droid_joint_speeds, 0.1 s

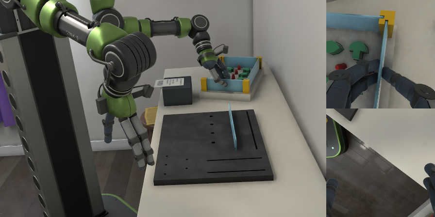R joints -8 58 17 6 -115 9, 665 -124 214, 0 0 -100, 100 0 0, 126, tips 0 -75 146, 12 74 147, -12 74 147. L joints 67 -6 90 42 -87 39, 327 541 67, 35 34 -87, 52 -85 -12, 0, tips 0 8 144, 12 -7 146, -12 -7 146. Torso joints 785. Base. Camera 1334 -499 656, -73 53 -42, 63 77 -11

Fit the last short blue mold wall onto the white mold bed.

[0.00, 0.00, -0.01, 0.00, 0.00, 0.00, 0.00, 0.000, 0.000, 0.000, 0.000, 0.000, 0.000, 0.000, 0.000, 0.000, 0.00, 0.00, 0.02, 0.00, -0.01, 0.01, 1.00, 0.000, 0.070, 0.021, 0.000, -0.075, 0.020, 0.000, -0.066, 0.020, 0.000, 0.000, 0.000, 0.00]
